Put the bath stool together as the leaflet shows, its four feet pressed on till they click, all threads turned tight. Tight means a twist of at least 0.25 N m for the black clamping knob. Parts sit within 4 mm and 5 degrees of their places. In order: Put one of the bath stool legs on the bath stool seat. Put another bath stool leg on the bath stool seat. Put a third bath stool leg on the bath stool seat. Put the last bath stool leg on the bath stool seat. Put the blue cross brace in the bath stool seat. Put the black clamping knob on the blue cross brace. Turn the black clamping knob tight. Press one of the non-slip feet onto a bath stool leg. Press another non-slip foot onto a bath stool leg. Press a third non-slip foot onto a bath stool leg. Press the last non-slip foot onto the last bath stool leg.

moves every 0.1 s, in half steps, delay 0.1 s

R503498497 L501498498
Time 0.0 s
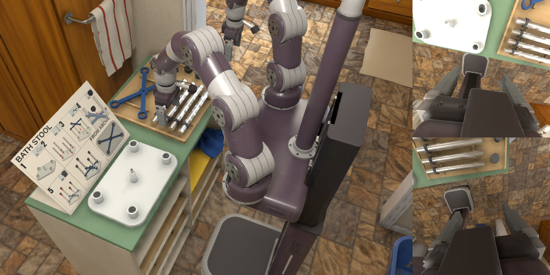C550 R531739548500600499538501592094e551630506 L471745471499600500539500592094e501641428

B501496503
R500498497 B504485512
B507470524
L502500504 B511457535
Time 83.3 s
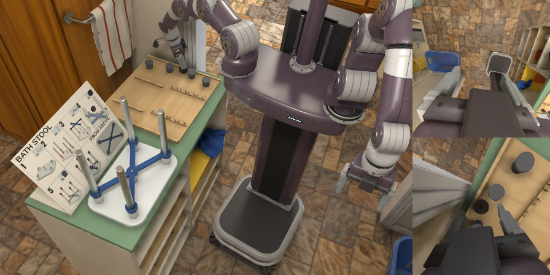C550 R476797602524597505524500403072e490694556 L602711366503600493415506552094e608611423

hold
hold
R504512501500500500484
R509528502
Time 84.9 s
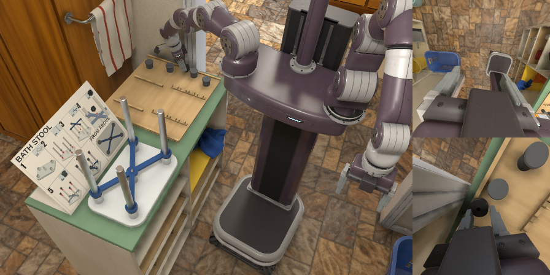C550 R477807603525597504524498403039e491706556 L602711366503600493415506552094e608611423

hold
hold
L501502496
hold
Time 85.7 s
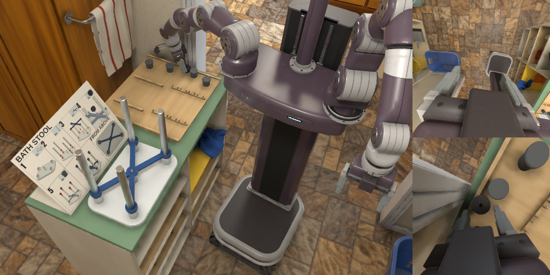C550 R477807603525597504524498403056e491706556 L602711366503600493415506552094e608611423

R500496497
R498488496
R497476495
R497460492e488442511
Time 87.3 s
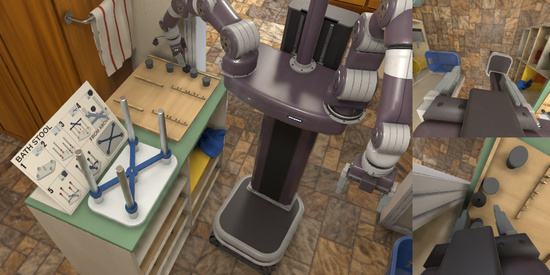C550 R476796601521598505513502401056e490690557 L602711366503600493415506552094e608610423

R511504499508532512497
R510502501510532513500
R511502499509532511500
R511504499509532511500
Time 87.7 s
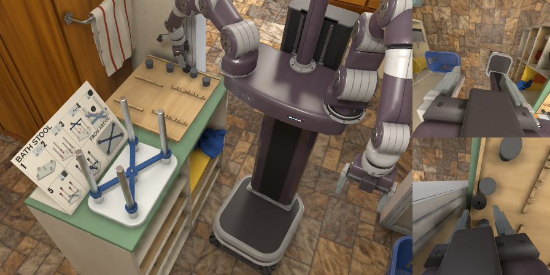C550 R478797602514599507490508401053e493688558 L602711366503600493415506552094e608610423

R510502501508532512500
R511502499508532512500
R510502501508530512500
R508502499508524509500
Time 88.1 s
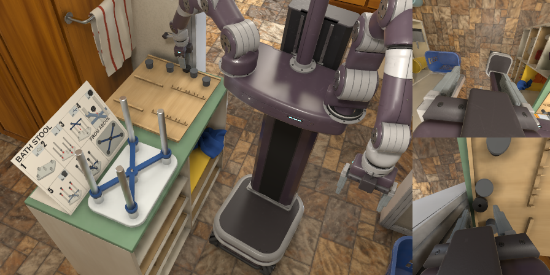C550 R480798602508599510466512407053e496687558 L602711366503600493415506552094e608610423

R506500500505516507500
hold
hold
hold
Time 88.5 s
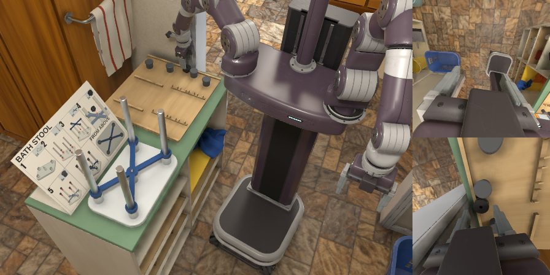C550 R481799602506599512457513411053e497686558 L602711366503600493415506552094e608610423

R502508501501500498500
R503520503
R505530504
R505534504
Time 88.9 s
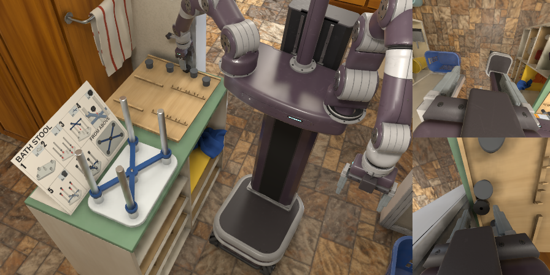C550 R481802603506599513457514411053e497688558 L602711366503600493415506552094e608610423

R503532503500502500500
R502528501
R502522501
R501516498
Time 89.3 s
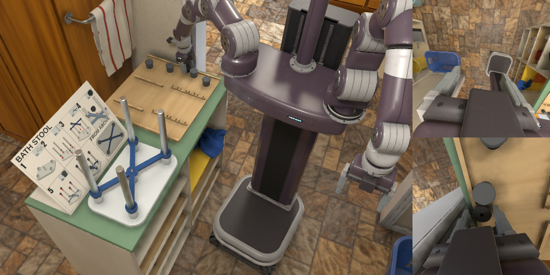C550 R482809604507599512456514411053e498696559 L602711366503600493415506552094e608610423

R501508498
hold
hold
R501498498502500501460
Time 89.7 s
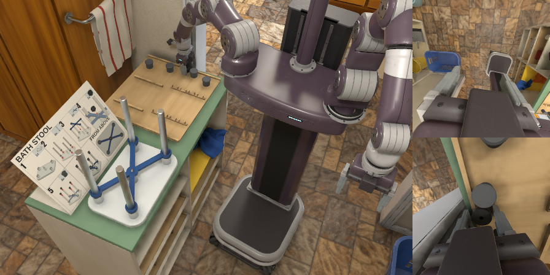C550 R482811604507599512456514411053e498699558 L602711366503600493415506552094e608610423

R501498498500500500460
R500498497500500500460
R500498497500500500490
R501498498500500500490
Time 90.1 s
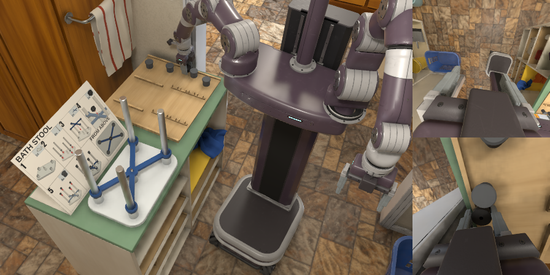C550 R482811604506599512456514411043e498699558 L602711366503600493415506552094e608610423

R501498498500500500490
hold
hold
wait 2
R498482496
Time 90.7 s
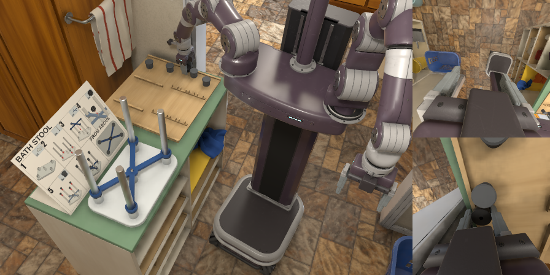C550 R482811604506599512456514411043e498699558 L602711366503600493415506552094e608610423

R497464492500498500500
R493442486501494498500
R492432475500486497500
R490430460498464496500
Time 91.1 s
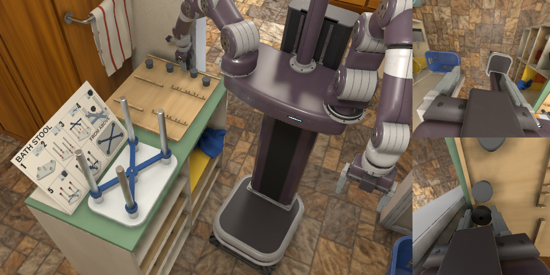C550 R481803602506599513459515410043e497692558 L602711366503600493415506552094e608610423

R491436443495440490500
R490442431493422489500
R489444427493416489500
R490448426495414488500
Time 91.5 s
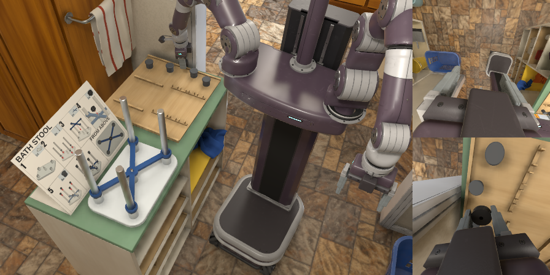C550 R478790591506599514502514401043e494675553 L602711366503600493415506552094e608610423

R488448424495414488500
R488450424495412488500
R490452426493412489500
R490454426495414488500
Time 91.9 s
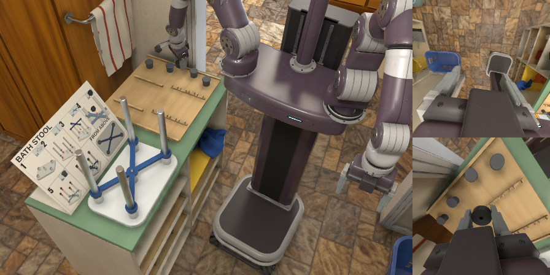C550 R476779576505599515560509421043e492661545 L602711366503600493415506552094e608610423

R489454427495414488500
R487458429496414489500
R486460430496412489500
R486462430496412489500
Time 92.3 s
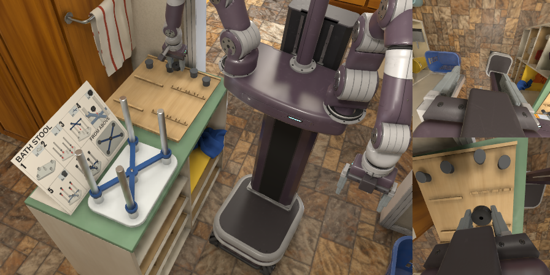C550 R473771561503599515595501470043e490650536 L602711366503600493415506552094e608610423

R488464431495412488500
R488466431495414488500
R486470433496414489500
R485472435498414490500
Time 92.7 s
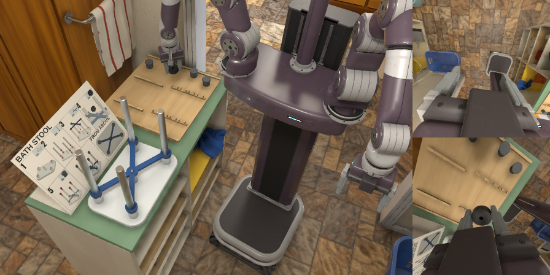C550 R470763548503599514595493531043e487641527 L602711366503600493415506552094e608610423

R486474436498412490500
R486474436496412489500
R486478436496414489500
R484480436499414489500
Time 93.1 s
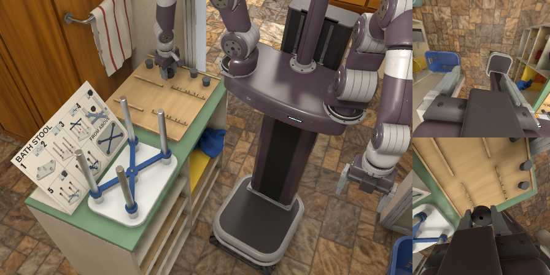C550 R467758535501599513558488581043e484634519 L602711366503600493415506552094e608610423

R482482438499412489500
R484484436498412490500
R484486439498414490500
R484488439499412489500
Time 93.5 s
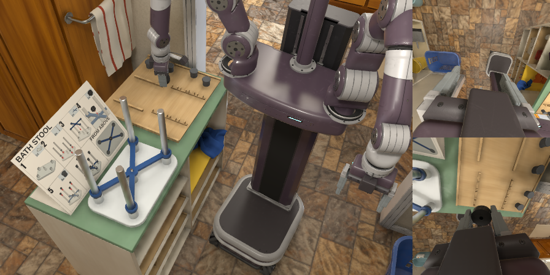C550 R463754522500599513499487599043e481630510 L602711366503600493415506552094e608610423

R483490440501414490500
R483492440499414492500
R483494440499414492500
R484496439501414490500
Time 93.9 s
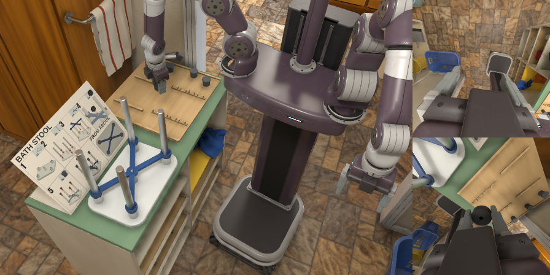C550 R459752509499599513441489580043e477627501 L602711366503600493415506552094e608610423

R482498438501414490500
R481500439501414490500
R481502439501414490500
R481502439501414490500
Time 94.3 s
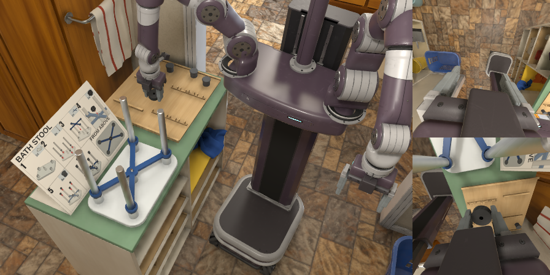C550 R455752497499599513405495529043e474627492 L602711366503600493415506552094e608610423

R483504440501416490500
R481508439501414490500
R481508442501420493500
R487506463501448496500
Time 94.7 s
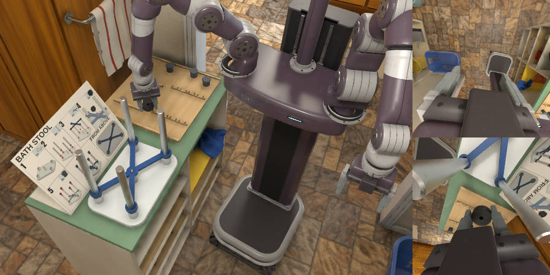C550 R451754484499599513405503469043e472629482 L602711366503600493415506552094e608610423

hold
R502498501
hold
hold
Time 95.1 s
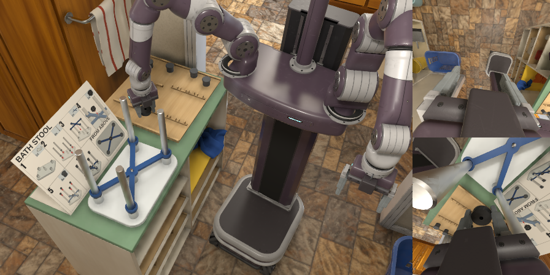C550 R449754481498599513411504455043e472631479 L602711366503600493415506552094e608610423

hold
R502498501
R503498503
hold
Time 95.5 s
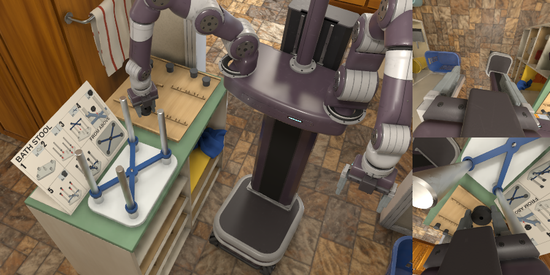C550 R449754481498599513411504455043e472631479 L602711366503600493415506552094e608610423

hold
hold
R492506475500466497500
R483512449501430493500
R479516435502414491500
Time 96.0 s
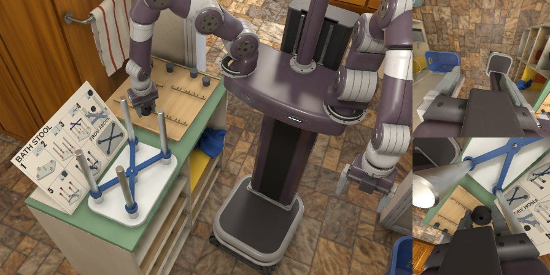C550 R449755479498599513415505448043e471631478 L602711366503600493415506552094e608610423

R479518435502414491500
R479520435504414493500
R479520435504414493500
R478522434502414494500
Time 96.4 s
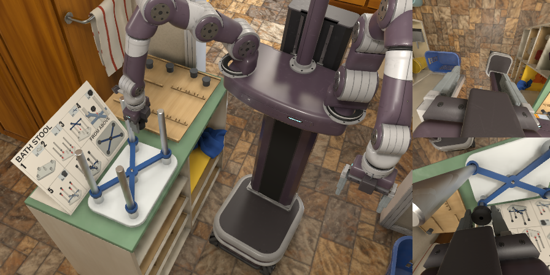C550 R444759466497599513462511408043e470637468 L602711365503600493415506552094e608610423

R478526434501416493500
R478528434502416494500
R479530435502418494500
R483536446503432497500
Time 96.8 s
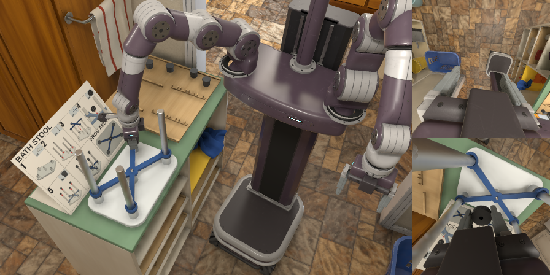C550 R439765452494599513523514404043e469645459 L602711366503600493415506552094e608610423

R488542461501452498500
R494542479500474500500
R498536493
R500520500499498502500
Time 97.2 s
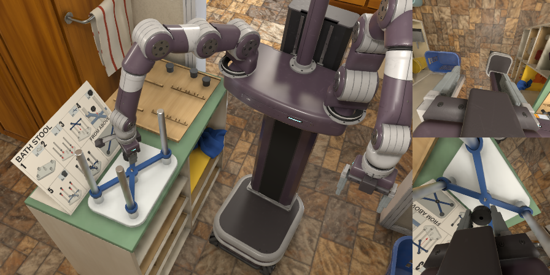C550 R436773443492599512557514419043e468654453 L602711365503600493415506552094e608610423

hold
hold
hold
hold
hold
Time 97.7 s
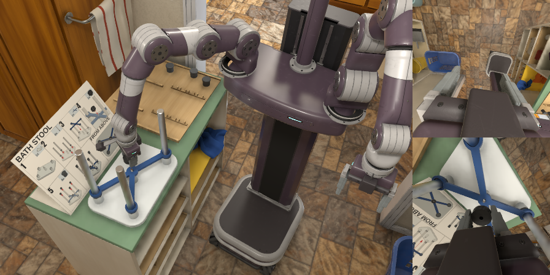C550 R436776443492599512557514419043e467656453 L602711366503600493415506552094e608610423

hold
R500512503498500499500
R500530503
R500548503
R500556503497498500500
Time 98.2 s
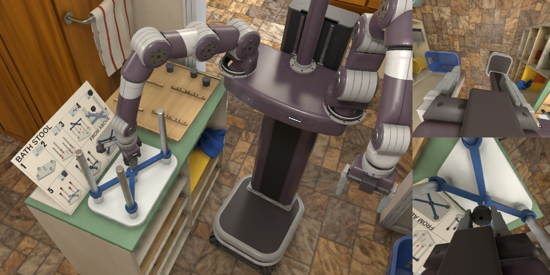C550 R436780443493599511557513419043e466659453 L602711366503600493415506552094e608610423

R499544502
R500526500
R502514501
R502510501
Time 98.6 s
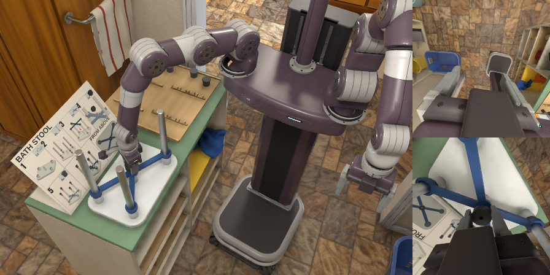C550 R436789443493599510558512420043e464667452 L602711366503600493415506552094e608610423

R502506501
hold
hold
R503502503501550498505
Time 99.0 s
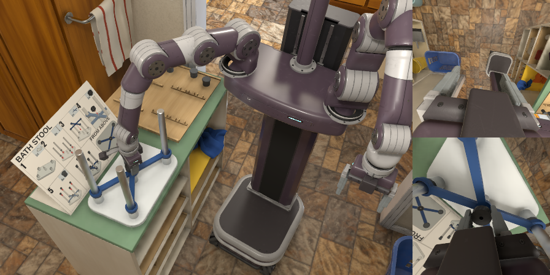C550 R436790443492599510558512420043e464669452 L603711366503600493415506552094e608610423

R503502503500598500500
R504502501500622500500
R503502503500624500500
R503502503498624499500
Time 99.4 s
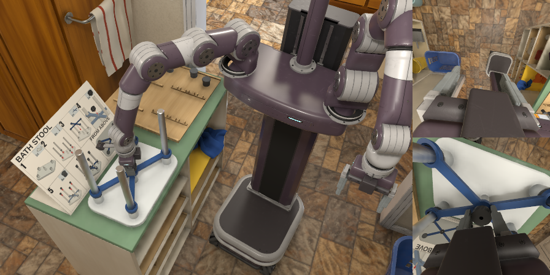C550 R436790443501599512496512401043e464671452 L602711365503600493415506552094e608610423

R502502501500622500500
R502502501500622500500
R502502501500622500500
R502502501500624500500
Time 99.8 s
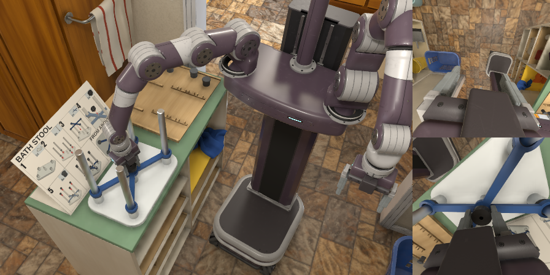C550 R436790442510599507421512440043e462673455 L602711366503600493415506552094e608610423

R500502503501622498500
R500502503501622498500
R500502503498622499500
R500502503498622499500
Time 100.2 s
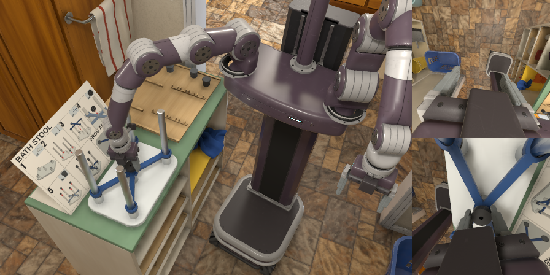C550 R436790442511599497403512522043e460672459 L603711365503600493415506552094e608610423

R502502504500624497500
R502502504500624497500
R502502504497624497500
R502502504497624497500
